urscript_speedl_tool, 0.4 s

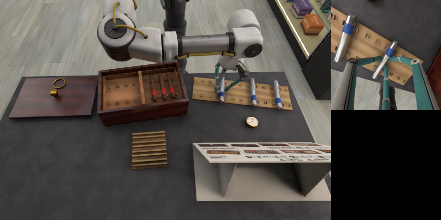R 219 659 516, 0 100 1, -99 -1 16, 24, tips 0 -20 199, 14 10 199, -15 10 199. Base. Camera 1541, -2 85 53, 100 2 0

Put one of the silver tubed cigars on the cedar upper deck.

speedl(in_tool([0.000, 0.001, -0.070, 0.01, 0.01, -0.01]), a=5)
rq_move(242)
set_thumb([0.000, 0.000, 0.000])
set_index([0.000, 0.000, 0.000])
set_middle([0.000, 0.000, 0.000])
set_base([0.000, 0.000, 0.000])
